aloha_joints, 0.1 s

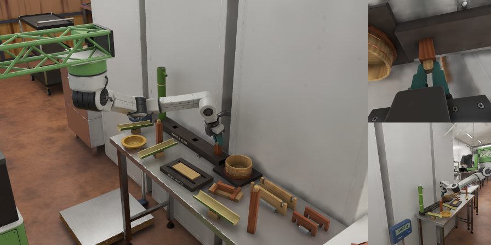R joints -36 59 73 79 -43 -80 144, 946 -61 110, 38 0 -93, 0 100 0, 15. Torso joints 507. Camera -197 -1295 1048, 54 72 -45, 80 -60 1
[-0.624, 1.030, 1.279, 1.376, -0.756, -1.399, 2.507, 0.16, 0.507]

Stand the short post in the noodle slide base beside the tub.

[-0.620, 1.007, 1.292, 1.348, -0.739, -1.368, 2.516, 0.07, 0.506]
